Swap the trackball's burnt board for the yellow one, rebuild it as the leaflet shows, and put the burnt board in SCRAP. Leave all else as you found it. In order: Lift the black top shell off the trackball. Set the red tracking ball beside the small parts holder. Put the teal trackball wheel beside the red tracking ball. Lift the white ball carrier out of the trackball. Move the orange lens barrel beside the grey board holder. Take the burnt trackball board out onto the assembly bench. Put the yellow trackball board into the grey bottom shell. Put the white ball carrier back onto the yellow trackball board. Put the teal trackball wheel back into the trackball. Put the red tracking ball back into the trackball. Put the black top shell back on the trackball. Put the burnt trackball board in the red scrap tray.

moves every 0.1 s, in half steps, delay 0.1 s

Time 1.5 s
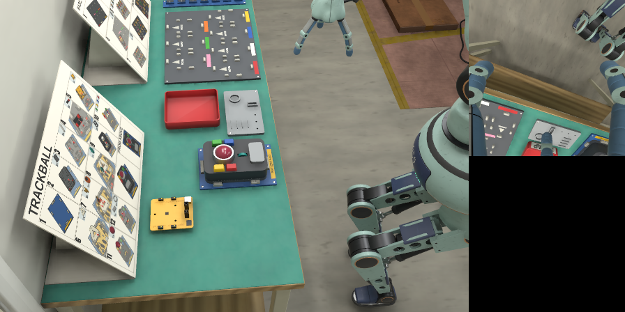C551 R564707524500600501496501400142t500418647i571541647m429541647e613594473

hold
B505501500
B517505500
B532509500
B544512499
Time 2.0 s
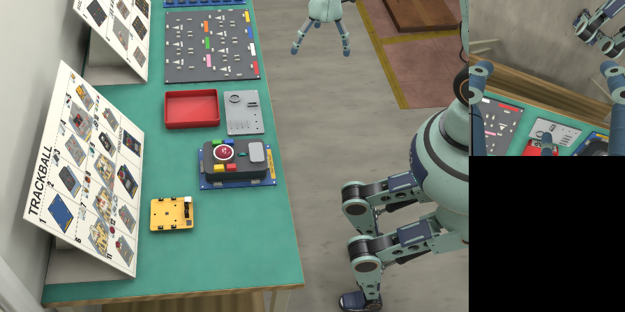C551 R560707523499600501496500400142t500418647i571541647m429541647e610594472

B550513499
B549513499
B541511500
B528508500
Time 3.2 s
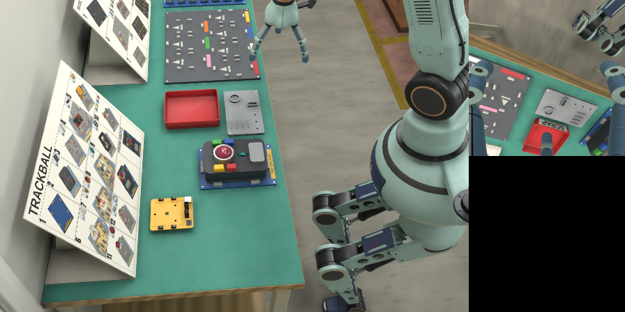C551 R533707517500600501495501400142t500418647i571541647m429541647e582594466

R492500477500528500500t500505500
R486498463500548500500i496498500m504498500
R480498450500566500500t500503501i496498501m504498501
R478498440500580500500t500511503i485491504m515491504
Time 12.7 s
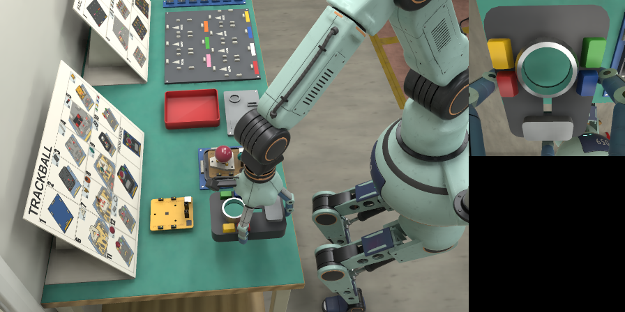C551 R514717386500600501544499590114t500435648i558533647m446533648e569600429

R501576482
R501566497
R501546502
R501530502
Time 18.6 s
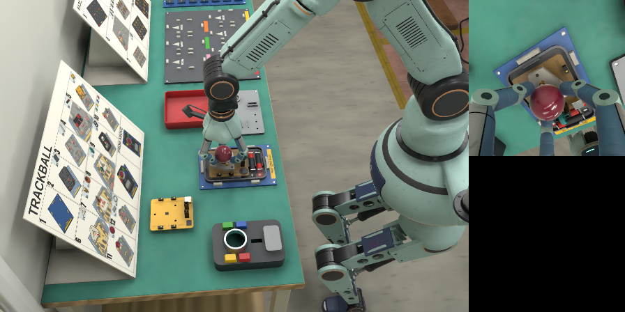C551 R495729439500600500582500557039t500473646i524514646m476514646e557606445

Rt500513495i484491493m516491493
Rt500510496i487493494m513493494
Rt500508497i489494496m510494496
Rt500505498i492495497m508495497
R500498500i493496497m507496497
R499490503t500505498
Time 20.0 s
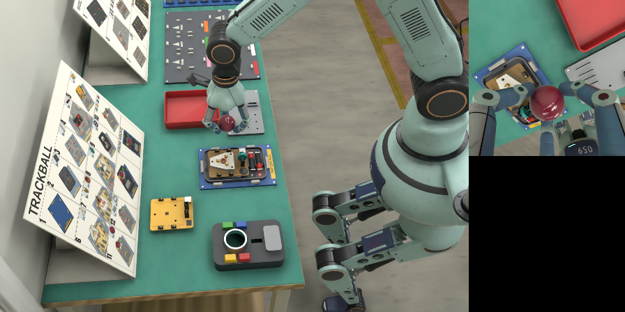C551 R498720460500600500582500557036t500474646i523513646m477513646e563602453

R513500599t500506498i492496497
R511500600t500505498m507496498
R511500600i493496497
R512506595
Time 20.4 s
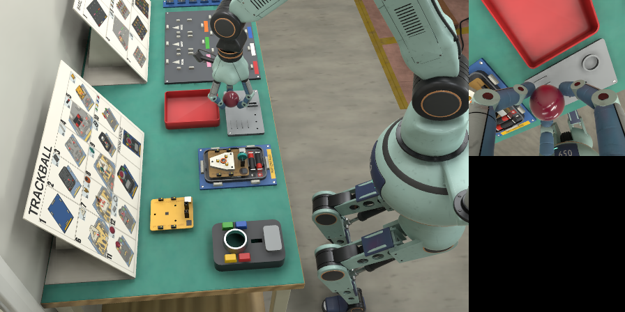C551 R501720484500600499583500556037t500474646i523513646m477513646e563603463

R511528578
R507552556
R504556529t500506498i492496497m508496497
R501548508
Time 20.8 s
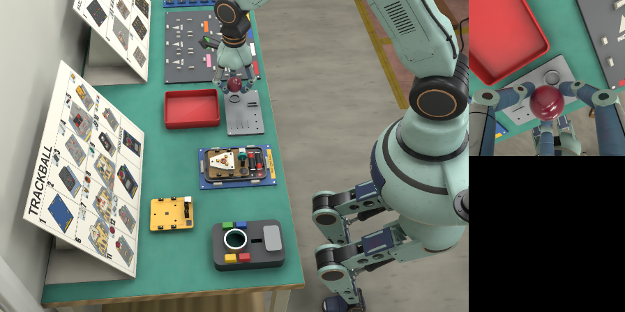C551 R503726499500600499583500556037t500474646i523513646m477513646e560607468

R500534500
R500524500t500504499i494497498m506497498
R500510500t500501499i498499499m502499499
Rt500499500i501501500m499501500
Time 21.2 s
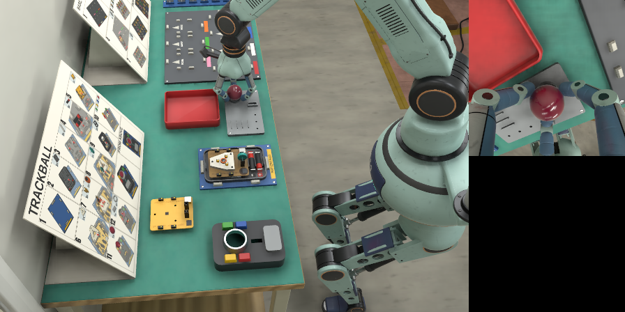C551 R503735500500600500583500556037t500474646i523513646m477513646e556611471

Rt500497500i503502500m497502500
Rt500495500i504502500m496502500
Rt500493500i506503500m495503500
Ri504502500
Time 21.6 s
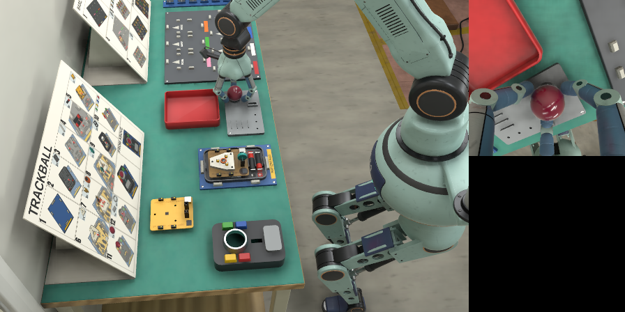C551 R503735500500600500583500556043t500471646i525515646m474515646e556611471

hold
hold
hold
R500486500
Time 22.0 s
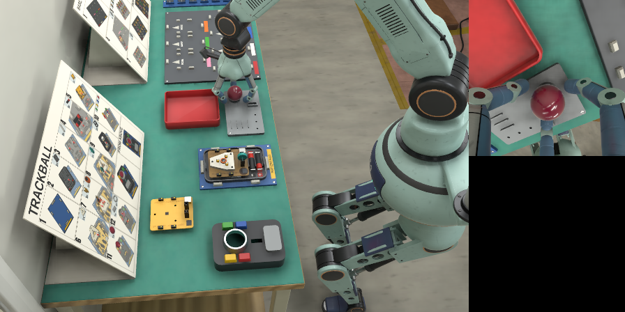C551 R503735500500600500583500556052t500465646i529517646m470517646e556611471

R499466498
R500444491t500500501
R501436478t500505501i496497501m504498501
R504454446t500501500i498499500m503499500
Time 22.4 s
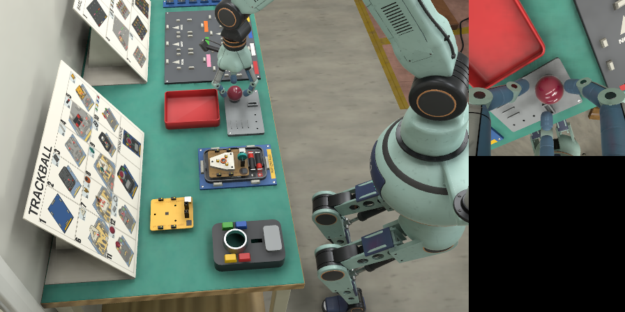C551 R503726499500600500583500556053t500465646i529517646m470517646e560607469

R507482416t500511497i486492496m514492496
R506496404t500506500i495498500m505497500
R507500401t500504501i497498501
R507500403t500502501i501500502m500500502
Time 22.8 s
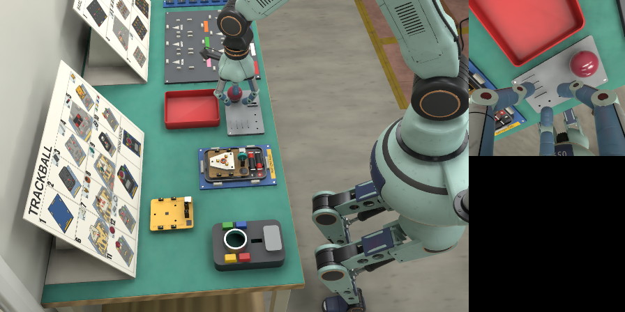C551 R504722481500600501583500556034t500474646i521512645m479512645e565602461

R507500403t500507498i491495497m509495497
R507500403t500516493i480488490m520488490
R508500405t500500501i501500500m499500500
R506500410i507504503m493504503
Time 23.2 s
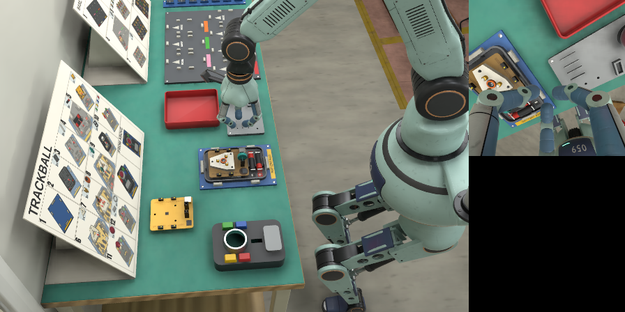C551 R506722459500600501583500556011t500484643i510506642m489506642e567599453

R507500421t500491504
R505500443
R502500464
R500500485
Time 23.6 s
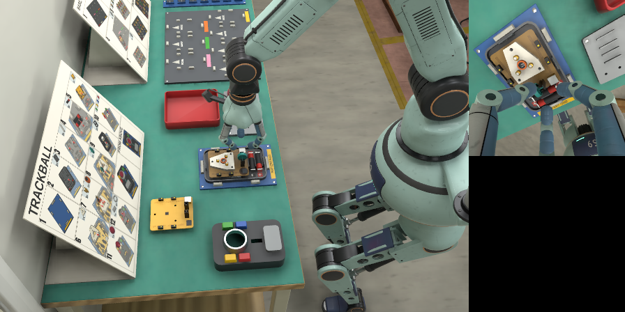C551 R507722443500600500583500556032t500476647i521512646m479512646e568598447

R500500496
hold
hold
R498516501
R498530501500498500500
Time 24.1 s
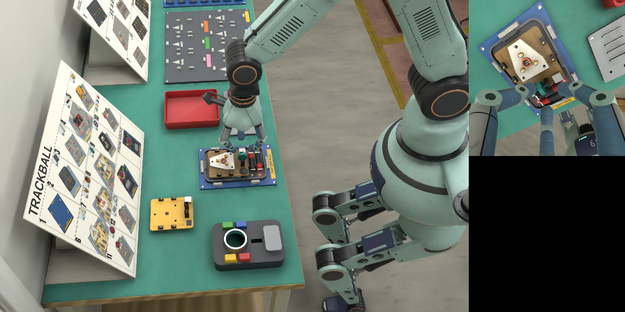C551 R507722443500600500583500556033t500476647i521512646m479512646e568598447

R499534503
R501530502
R500518500
hold
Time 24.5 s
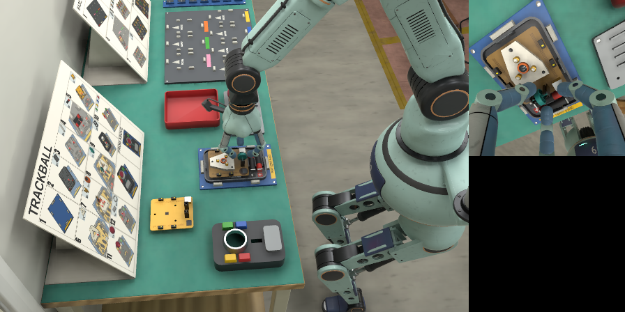C551 R507729443500600500582500557033t500476647i521512646m479512646e564601447

hold
Rt500505500i496498500m504498500
hold
Rt500505500i496498500m504498500
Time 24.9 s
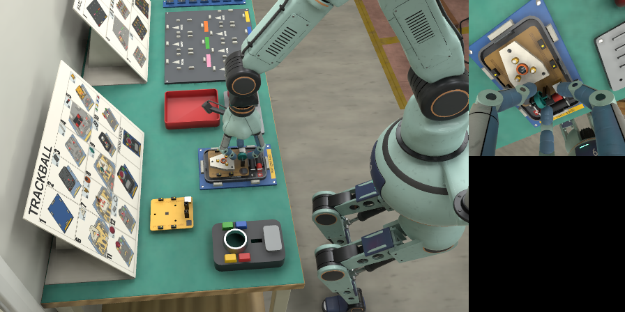C551 R507729443500600500582500557027t500479647i519511647m481511647e564601447

Rt500502499i498499499m503498499
Rt500504498i496497498m505496497
Ri496498498
R501500497t500505498i496497498m506496497
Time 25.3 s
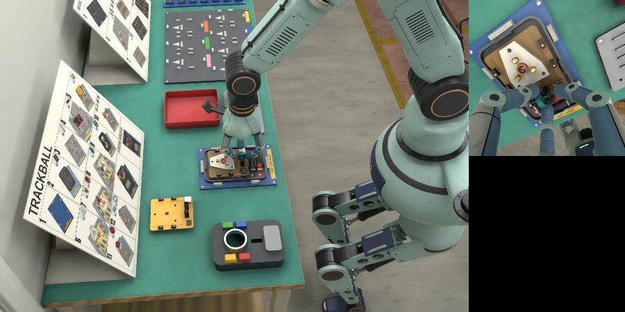C551 R507729443500600500582500557023t500480646i516509645m483511646e564601447

Rm505496498
Rm504495499
Ri499500500
hold
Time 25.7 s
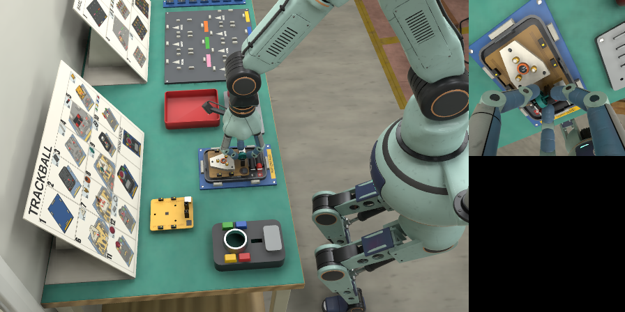C551 R507729443500600500582500557020t500481646i513507644m483511646e564601447

R500498500
R500490500
R500482500
R500478500
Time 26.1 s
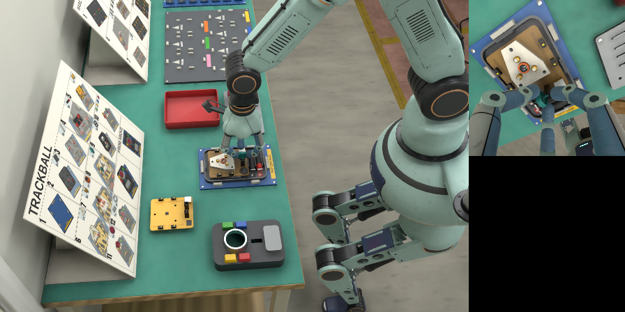C551 R507728443500600500582500557020t500481646i512507644m483511647e564601447

R499476503t500504499m504494497
R501476513
R505478531
R508486558
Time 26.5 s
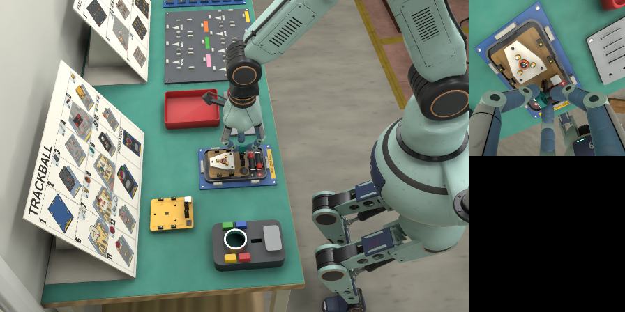C551 R507723445500600500582500557020t500480647i512507644m484511646e568599448

R513494584
R516500596m503494498
R517500598
R516500600
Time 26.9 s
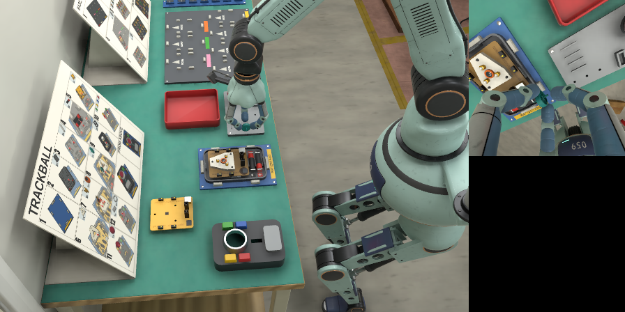C551 R510721463500600499582500557020t500480647i512507644m484511646e570597453

R516500600
R516500600
R515504598
R512522582
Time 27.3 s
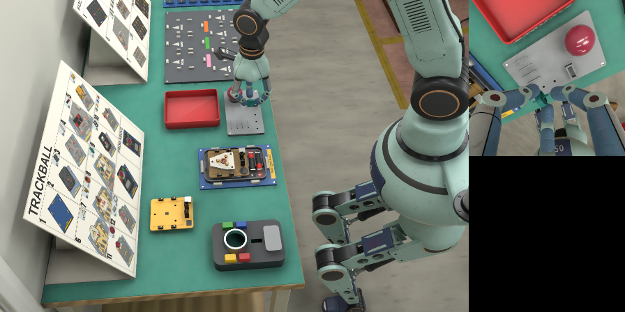C551 R514722488500600499582500557020t500480647i512507644m483511646e570599462

R509540564
R505542535
R501536513
R501524502
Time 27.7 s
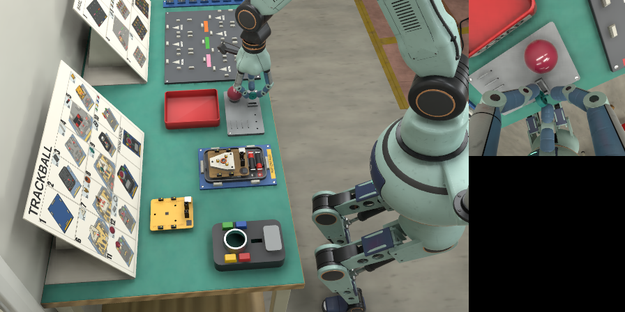C551 R515729497500600500582500557020t500480647i512507644m483511646e566602467

R500512500
hold
Rm502494498
hold
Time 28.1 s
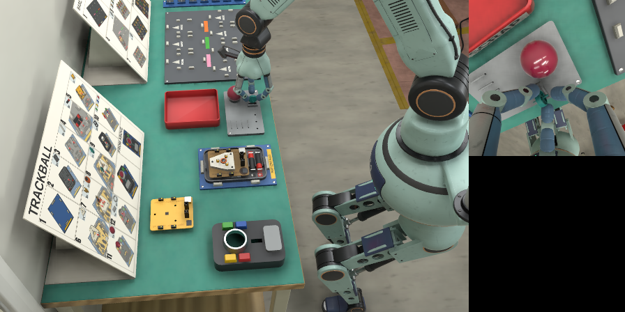C551 R515732497500600500582500557020t500480647i512507644m483510646e564604467

hold
R500502500500504500500
R500506500500508500500
hold
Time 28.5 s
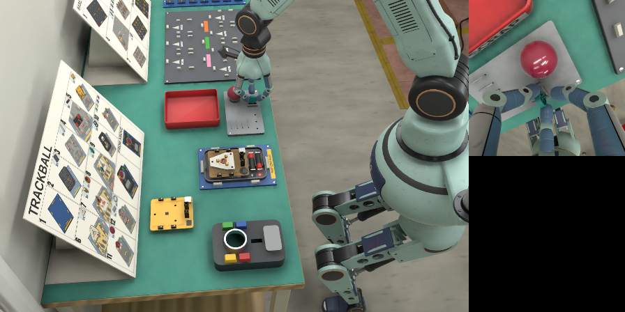C551 R515732497500600500584500554020t500480647i512507644m482510646e564604468

R500504500
R500504500
R500506500
hold
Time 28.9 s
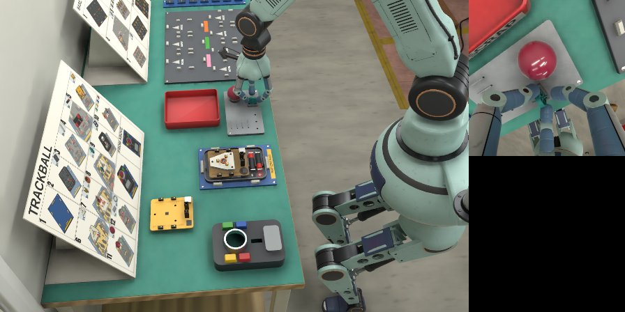C551 R515733497500600500584500554020t500480647i512507644m482510646e563604468

hold
hold
R500504500500494500500
R498508501500486500500t500503498m503496498
R498506501t500501499m501499499
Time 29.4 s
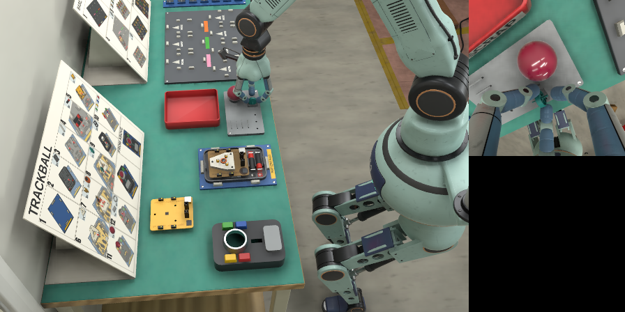C551 R515734497500600500583500556020t500480647i512507644m482510646e563605468

R498502501t500499500i501501500m499501500
Rt500497500i503502500m497502500
Rt500495500i505503500m495502500
Rt500494500i507504501m495502500
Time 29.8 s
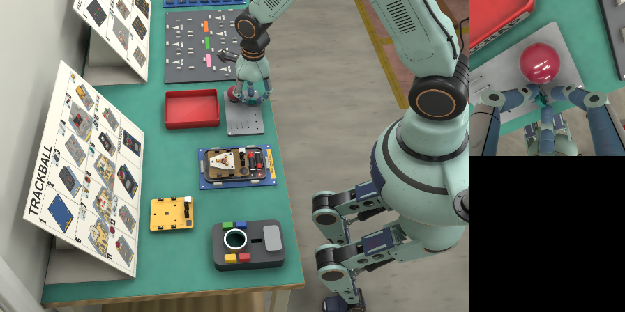C551 R515734497500600500581500559023t500479647i513508644m481511647e562605468

Rt500496500i507504502m498501500
Rt500499500
hold
Ri502501501
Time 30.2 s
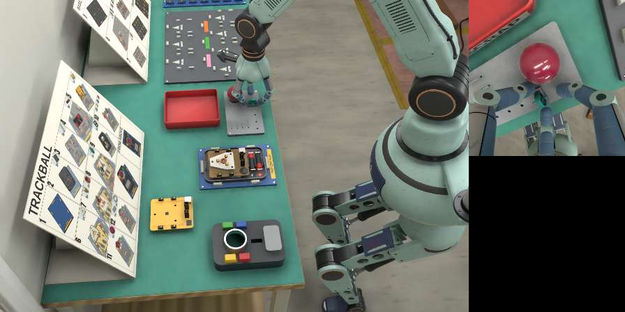C551 R515734497500600500581500559035t500474646i521512646m477513647e562605468

hold
hold
R500482500
R499464498500498500500t500495500i505503500m496503500
R495454485500496500500
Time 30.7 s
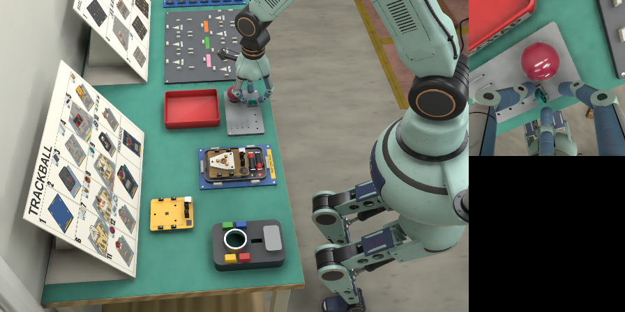C551 R515732497500600500581500559036t500474647i522513646m477513647e563604468

R490454467500494500500
R482470445500486500500i502501500
R474488422500480500500
R470498408500476500500
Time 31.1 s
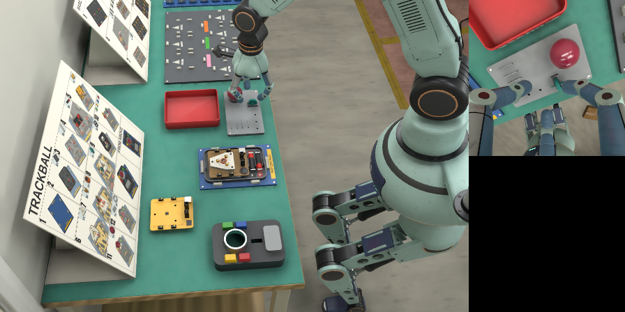C551 R512724488500600501576500566046t500469647i527516646m473516647e568600463

R467500401500476500500
R466500399497476499500
R467500401497476499500
R468502398498476501500
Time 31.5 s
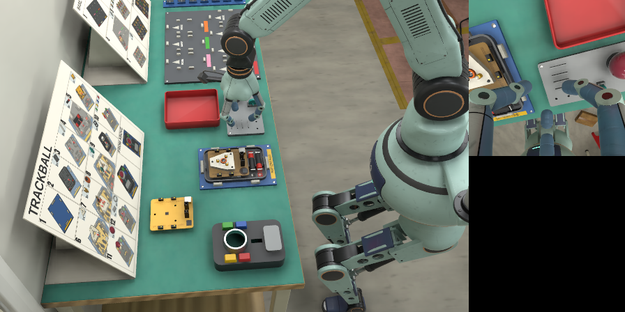C551 R504724463500600501561499580046t500469647i527516646m473516647e565601454

R467502401498474501500
R471500414498476501500
R477500429498478501500
R484502450498486501500
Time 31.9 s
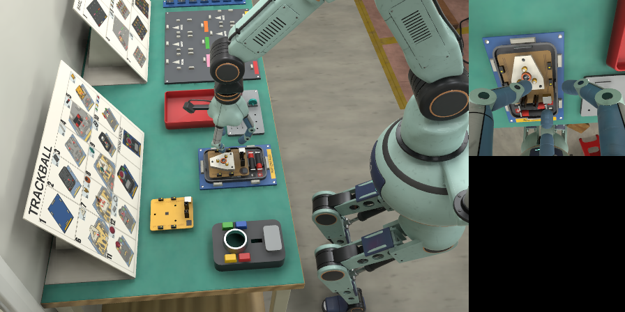C551 R498724444500600501545499589046t500469647i527516646m473516647e562603447

R489504465
R495504483
hold
hold
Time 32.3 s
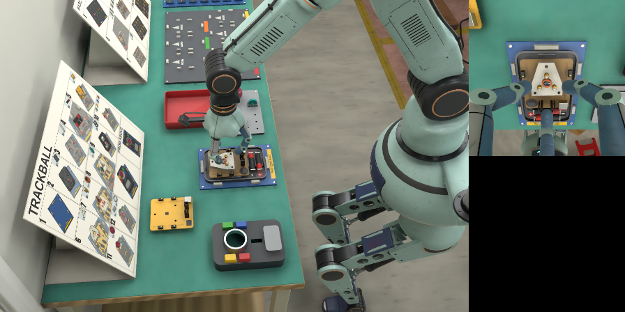C551 R496725439500600500543500590046t500469647i527516646m473516647e560604446

R500500500
R500502500
R498516501500498500500
R498532501
R498538501500498500500
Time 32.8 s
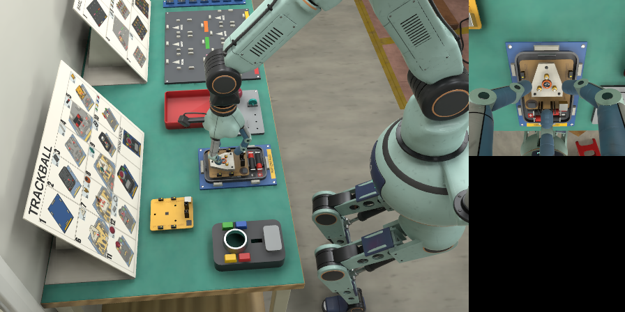C551 R496726439500600500543500590046t500469647i527516646m473516647e560604446

R500532500
R502518499
R500506500
hold
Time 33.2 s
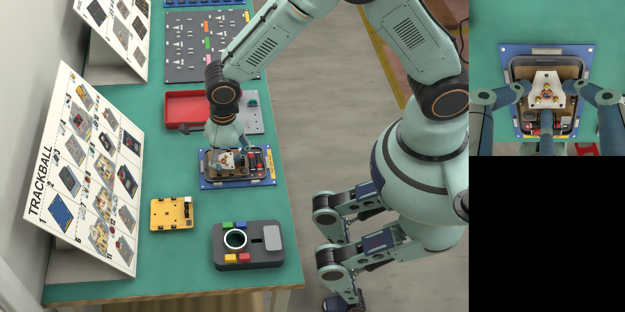C551 R496732439500600500542500591046t500469647i527516646m473515646e556607445

Rt500505500i496498500m504498500
hold
Rt500505500i496498500
Rt500502499i499499499m502499499
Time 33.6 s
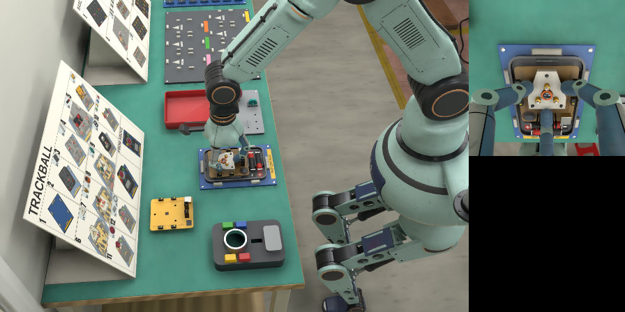C551 R496732439500600500542500591041t500472647i525515647m474514647e556607445

Rt500505498i494496497m507497497
Ri493495497m508496497
Rt500506498
Ri494496499m506497499
Rt500504499i493496498m507497498
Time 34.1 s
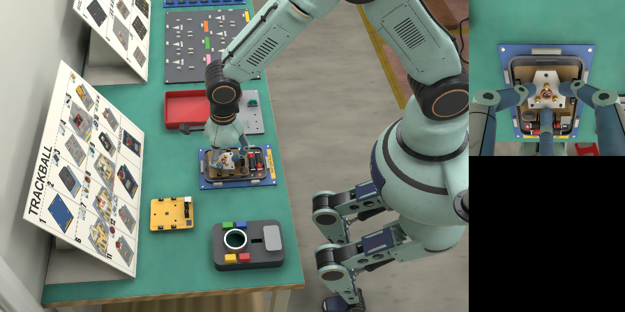C551 R496732439500600500542500591034t500476645i522513646m477512646e556607445

R500504500t500505498i492495497m508496497
Rt500506498i491495496m509496496
R500502500t500507498i490494496m510495496
R500496500m511495496
R500486500
R500480500
R499476498
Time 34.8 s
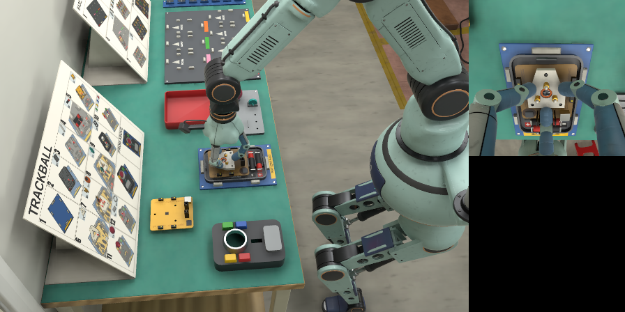C551 R496730439500600500542500591034t500476646i522513646m477512646e557607445

R501470493
R503466481
R507476451
R512492423
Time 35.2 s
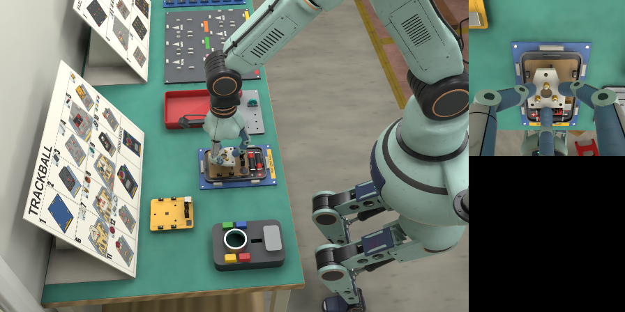C551 R496724436499600500542500591034t500476646i522513646m478512646e561604445

R513498407
R515504406499502498500
R514526422
R509548441
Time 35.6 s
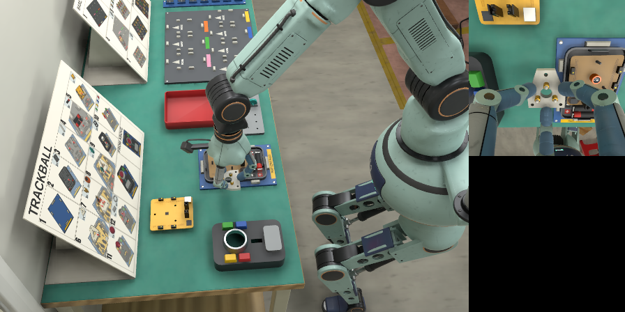C551 R500724417500600500543500591034t500476646i522513646m478512646e561604438

R503554468
R503546492
R503534501
R500522500m510495496
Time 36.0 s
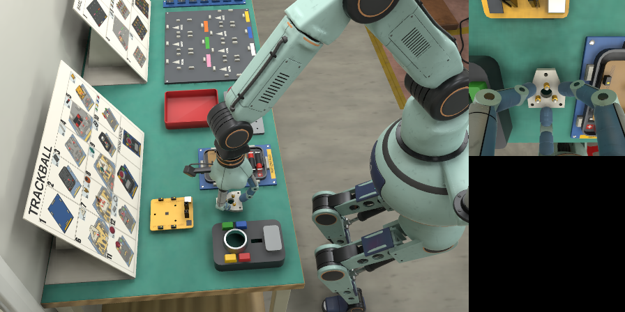C551 R501735411501600500543500590034t500476646i522513646m478512646e556609433

Rt500504498i493496497m507497497
Rt500498500i499500500m501501500
Rt500494501i504502501m496503501
Rt500493501i505503501
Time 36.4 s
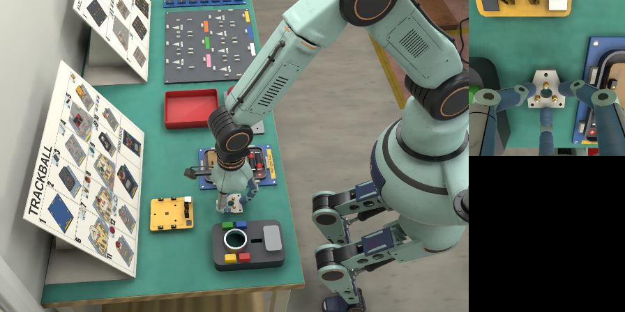C551 R501737411500600500543500590035t500475646i522513646m478513646e555610433

Rt500493501m495503501
Rm498502500
Rt500499500m499501500
Rt500501500
R498498501
hold
